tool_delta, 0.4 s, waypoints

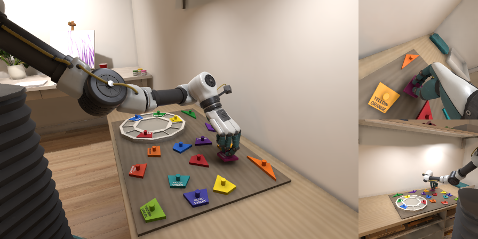R 144 360 577, -1 100 0, 60 0 -80, 5, tips 14 36 125, 24 55 126, 6 57 125, -10 41 65, -22 39 59. Base. Camera 407, -1 39 92, 100 3 0

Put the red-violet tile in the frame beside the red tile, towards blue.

R480462469500499453495t500504499i499498499m500499499r500500499l501500499 B500500500
